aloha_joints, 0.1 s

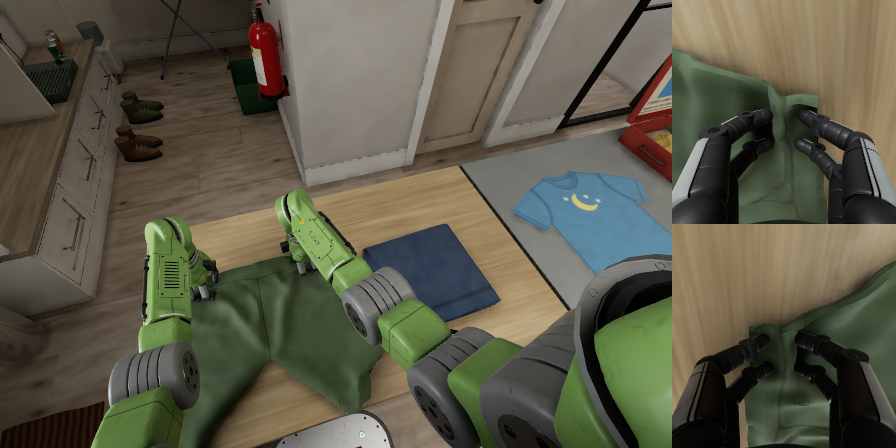R joints -18 18 33 32 149 100 -22, 563 -41 835, 1 0 -100, -99 -16 -1, 27, tips 18 -23 145, 18 20 144, -18 20 145, -18 -21 144. L joints 4 9 37 42 147 105 -46, 556 231 835, 1 0 -100, 99 -16 1, 27, tips 19 23 145, 18 -20 144, -18 -19 144, -18 20 144. Torso joints 809. Base. Camera 103 -18 1647, 57 -15 -81, -25 -97 0
[0.071, 0.158, 0.637, 0.728, 2.566, 1.833, -0.808, 0.22, 0.019, 0.023, 0.145, 0.018, -0.020, 0.144, -0.018, -0.019, 0.144, -0.018, 0.020, 0.144, -0.312, 0.316, 0.575, 0.563, 2.608, 1.738, -0.383, 0.21, 0.018, -0.023, 0.145, 0.018, 0.020, 0.144, -0.018, 0.020, 0.145, -0.018, -0.021, 0.144, 0.809, 0.000, 0.000, 0.000]

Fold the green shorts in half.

[0.071, 0.158, 0.633, 0.726, 2.567, 1.831, -0.807, 0.00, 0.019, -0.004, 0.134, 0.018, 0.016, 0.126, -0.018, 0.016, 0.126, -0.018, -0.016, 0.126, -0.314, 0.316, 0.571, 0.561, 2.610, 1.735, -0.380, 0.00, 0.018, 0.005, 0.132, 0.018, -0.018, 0.123, -0.018, -0.018, 0.124, -0.018, 0.017, 0.124, 0.809, 0.000, 0.000, 0.000]
